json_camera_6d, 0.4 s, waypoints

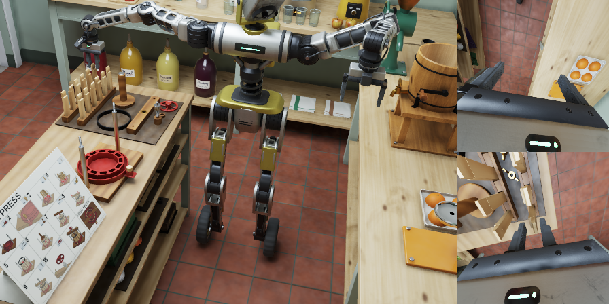R -632 -408 2371, -5 80 60, -96 -20 18, 28. L 441 -174 1687, -5 80 60, 97 17 -14, 110. Base. Camera 1273, 5 -80 -60
{"right": {"position": [-0.632, -0.408, 2.371], "rotation": [-0.262, 0.566, -0.782, -0.963, -0.199, 0.179], "gripper": 0.028}, "left": {"position": [0.441, -0.174, 1.687], "rotation": [0.217, -0.575, 0.788, 0.975, 0.172, -0.143], "gripper": 0.110}, "base": [0.000, 0.000, 0.000]}

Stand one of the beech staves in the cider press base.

{"right": {"position": [-0.635, -0.379, 2.392], "rotation": [-0.263, 0.566, -0.781, -0.963, -0.200, 0.179], "gripper": 0.028}, "left": {"position": [0.441, -0.174, 1.687], "rotation": [0.217, -0.575, 0.788, 0.975, 0.172, -0.143], "gripper": 0.110}, "base": [0.000, 0.000, 0.000]}
